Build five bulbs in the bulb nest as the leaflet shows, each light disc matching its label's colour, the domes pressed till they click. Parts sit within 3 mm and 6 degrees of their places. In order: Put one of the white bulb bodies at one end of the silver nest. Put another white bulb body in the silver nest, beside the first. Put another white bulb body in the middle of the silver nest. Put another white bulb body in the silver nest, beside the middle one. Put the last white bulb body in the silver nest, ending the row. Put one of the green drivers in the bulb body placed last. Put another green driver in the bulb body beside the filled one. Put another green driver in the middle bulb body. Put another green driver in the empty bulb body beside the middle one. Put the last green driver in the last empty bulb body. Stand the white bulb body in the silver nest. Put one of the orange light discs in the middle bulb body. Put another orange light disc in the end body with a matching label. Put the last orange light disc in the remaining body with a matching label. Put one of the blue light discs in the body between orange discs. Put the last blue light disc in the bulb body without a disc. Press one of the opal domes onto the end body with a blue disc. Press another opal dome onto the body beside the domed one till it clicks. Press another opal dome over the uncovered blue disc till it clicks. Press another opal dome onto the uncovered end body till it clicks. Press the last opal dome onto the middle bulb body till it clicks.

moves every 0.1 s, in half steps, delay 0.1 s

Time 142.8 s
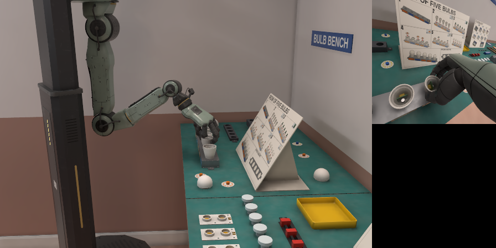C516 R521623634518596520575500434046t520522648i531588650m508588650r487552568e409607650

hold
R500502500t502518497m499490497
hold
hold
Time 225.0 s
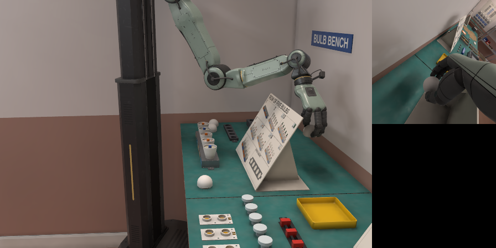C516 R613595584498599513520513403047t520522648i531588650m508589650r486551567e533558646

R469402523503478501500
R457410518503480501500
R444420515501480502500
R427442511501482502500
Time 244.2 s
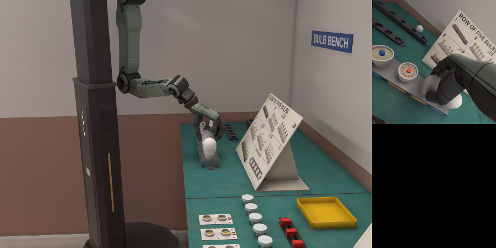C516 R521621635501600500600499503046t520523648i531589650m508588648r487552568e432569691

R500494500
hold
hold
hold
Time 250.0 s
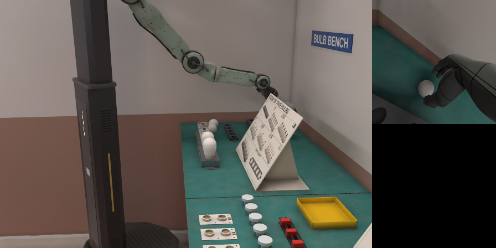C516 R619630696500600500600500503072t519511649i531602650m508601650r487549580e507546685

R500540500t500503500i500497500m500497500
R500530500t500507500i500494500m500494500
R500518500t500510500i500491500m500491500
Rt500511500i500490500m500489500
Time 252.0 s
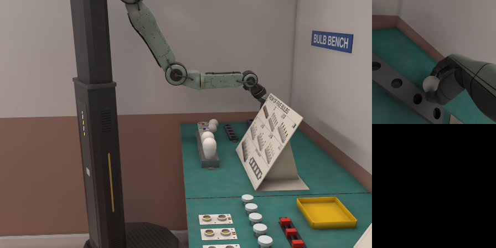C516 R600624693501600500599499514047t520522649i531589650m508589649r487551569e487559683

R401486481499482502500
R401486481501480503500
R401488479501478503500
R403488482499478502500
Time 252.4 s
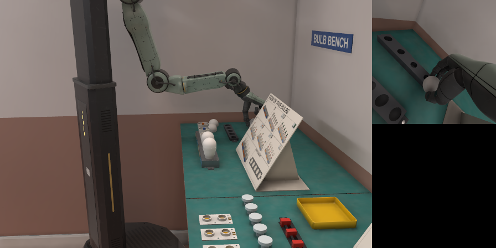C516 R579620689501600500596499528047t520522649i531589650m508589649r487551567e467566680

R401486481499480502500
R401486481501480504500
R401486481501480504500
R401486481501480503500
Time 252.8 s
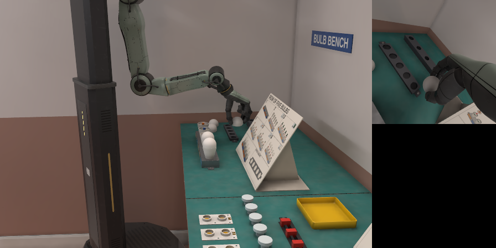C516 R557616685501600500590499543047t520522649i531589650m508589649r487551567e449569680

R401488481499482502500
R403488480499482502500
R403486482501484504500
R403486482501486504500
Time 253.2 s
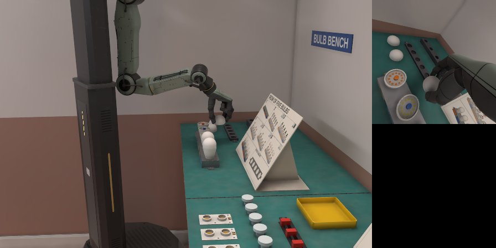C516 R535613680502600500584499555047t520522649i531589650m508589649r487551567e432569684

R421498484499488502500
R449516489499492502500
R474520495
R492510497
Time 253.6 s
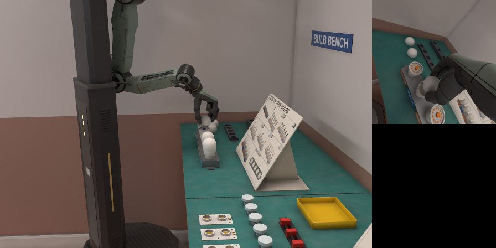C516 R520613678501600500579499561047t520522649i531589650m508589649r487551567e421567690

hold
hold
hold
R498514499t501520496i499491499m500491498r500500501
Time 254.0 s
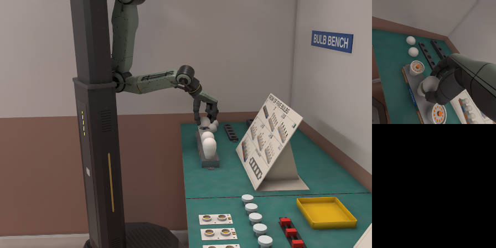C516 R520614677500600500579500561047t520522649i531589650m508589649r487551567e421567691

R498524499t502530493i498486498m500486496
R500524500i498486497
R500520500t502531492i498484497m499484496
R500518500
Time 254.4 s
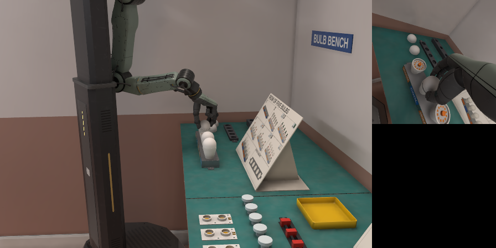C516 R520619677500600500579500561046t519524649i531589650m508589650r487551568e421567691

R500518500t503531492r500500499
R500524500
R500530500
R500530500
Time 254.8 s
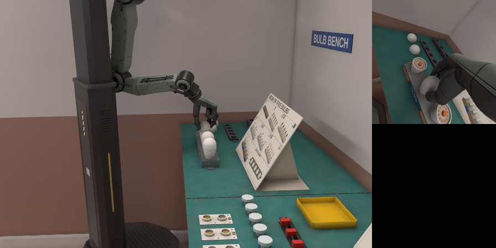C516 R520620677501600500579499561046t519523648i531588650m507588649r487551567e421567691

R500532500
hold
hold
hold
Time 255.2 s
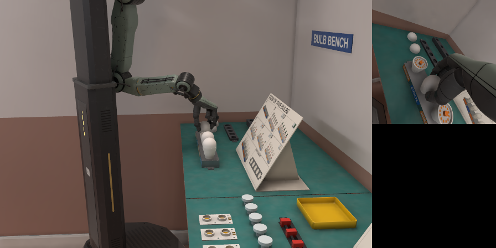C516 R520621677501600500579499561046t520523648i531588650m507587649r487551567e421567691

R498514499
R498508499
R499504502
R500498500
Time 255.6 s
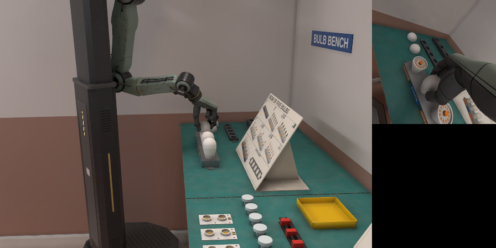C516 R520621677501600500579499561046t520523649i531588650m507587649r487551567e421567691

R498496499
R498494499
R500494500
R500496500
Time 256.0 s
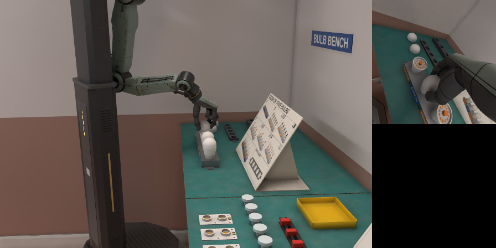C516 R520620677500600500579500561046t520523649i532589650m507588650r487551567e421567691

hold
hold
R499504502
R499506502
R500506500t502530492
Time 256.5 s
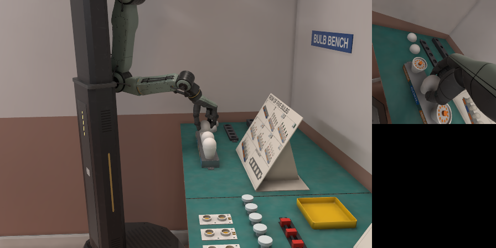C516 R520620677500600500579500561046t520523649i532588650m507588650r487551567e421567691

Rt501523495i498488498m501489497
R498502499t500508499i499496499m500496499
Rt500499500i500501500m500501500
R500502500
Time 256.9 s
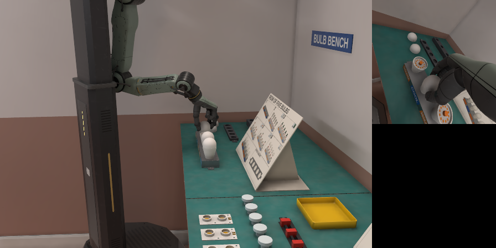C516 R520621677501600500579500561047t520523649i532589650m507588650r487551567e420567691

Ri500501500
Rt501500500i500501500m500501500
Rt500498500i500503500m500503500
Rt500494500i499507500m500507500r500499504
Rt500491500i499508500m501510500r500499506
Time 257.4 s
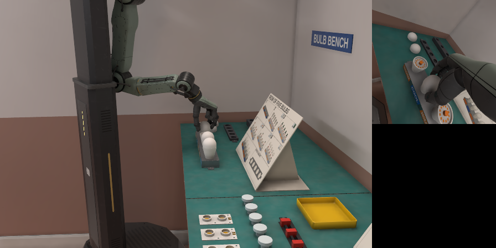C516 R520621677500600500579500561053t520520649i532592650m507591650r487551567e421567691

Rt500494500i499505500m501506500r500499508
Rt500498500r500499507
Rr500499506
Rr500499504
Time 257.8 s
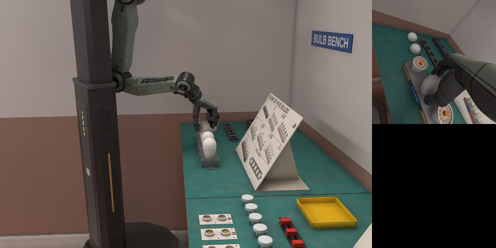C516 R520621677500600500579500561066t520513649i531598650m508599650r487550576e421567691

hold
hold
R500478500t500497500i500503500m501503500
R499452502
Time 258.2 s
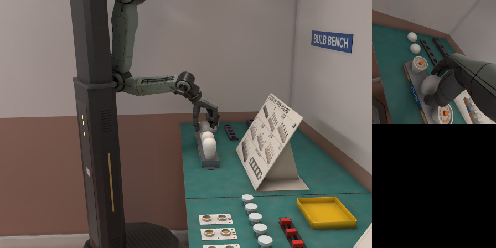C516 R520621677500600500579500561066t519513649i531598650m508599650r487549579e421567691

R504436508
R511434518m500501500
R526458543
R539488566
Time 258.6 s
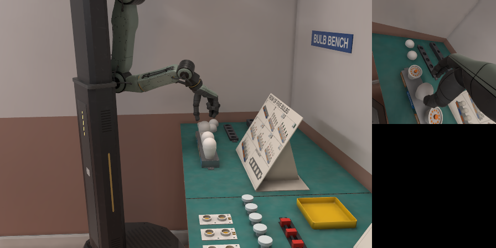C516 R521607680501600500580500561071t519511649i531601650m508602650r487549579e421568690

R544510581
R542520588
R539522591
R532524591
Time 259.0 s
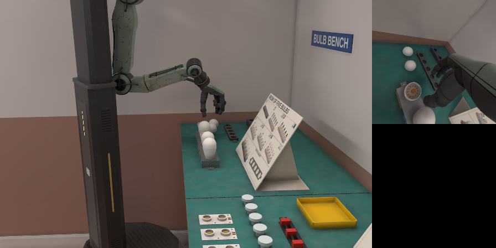C516 R531610698499600499579501561072t519511649i531601650m508602650r487549579e425568683

R527524594
R523524594
R518524597
R511524597
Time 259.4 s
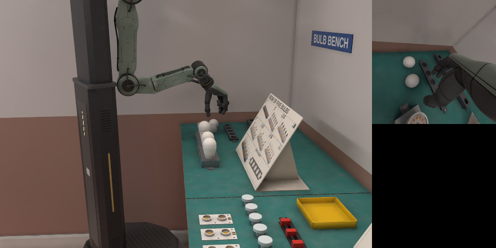C516 R536615719500600499580501561072t519511649i531601650m508602650r487549579e431569680

R505524597
R501524596
R499524595
R494524591
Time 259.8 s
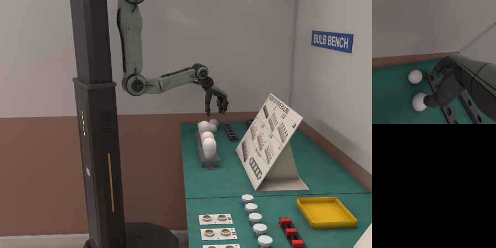C516 R537620740500600499580501561072t519511649i531601650m508602650r487549579e439570681

R494528568
R496534537
R499524515
hold
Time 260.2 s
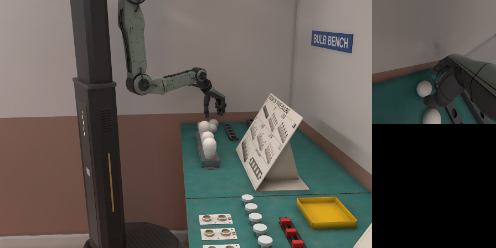C516 R536626753500600499579501561072t519511649i531601650m508602650r487549579e444570683

hold
hold
R500520500
R500538500
